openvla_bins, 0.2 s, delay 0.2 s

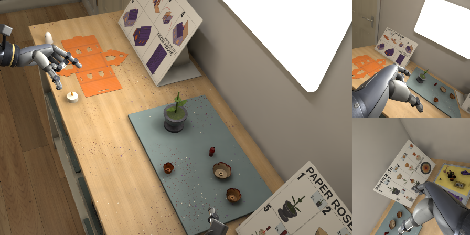R 114 234 816, 27 -33 91, 70 71 5, 96, tips 15 -12 123, 21 106 124, 4 106 125, -13 107 122, -28 104 102. L -294 -117 1091, 73 64 23, -37 65 -66, 57, tips 15 3 125, 15 -95 126, 6 -43 74, -10 -40 67, -22 -39 60. Base. Camera 1034, 10 -67 -74

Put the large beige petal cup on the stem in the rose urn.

128 128 128 128 128 128 255 128 128 128 128 128 128 128 128 128 128 128 128 128 128 128 159 146 137 131 123 131 131 128 127 129 128 135 128 128 128 127 128 128 127 128 128 127 128 128 128
